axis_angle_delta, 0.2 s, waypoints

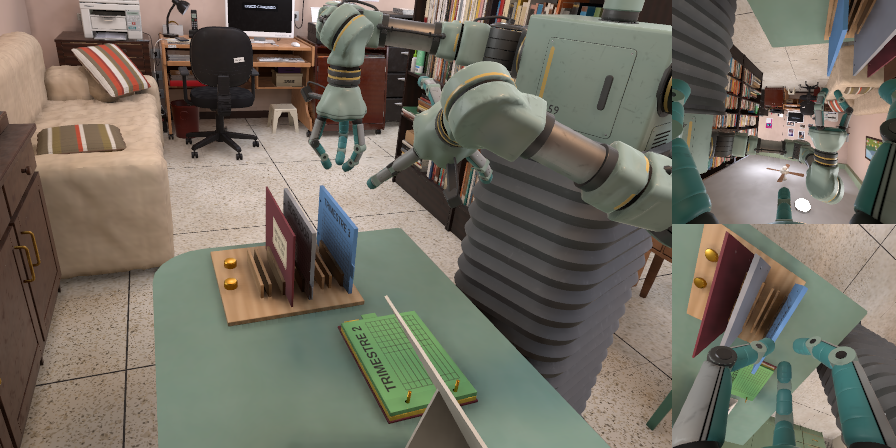R 472 -254 236, 0 0 -100, -95 31 0, 25, tips 0 -21 147, 18 10 147, -17 11 147. L 470 -41 327, -50 -71 -50, 83 -24 -50, 142, tips 0 104 131, 90 -52 133, -90 -52 133. Base. Camera 1059 447 567, -57 -68 -46, -78 62 7

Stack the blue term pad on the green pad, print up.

right position: 0.0 0.0 -0.2; gripper: 2.5; thumb: 0.0 0.0 0.0; index: 0.0 0.0 0.0; middle: -0.1 0.0 0.0
left position: 0.0 0.0 0.0; thumb: 0.0 -0.1 0.0; index: 0.0 0.0 0.0; middle: 0.0 0.0 0.0
base: 0.0 0.0 0.0
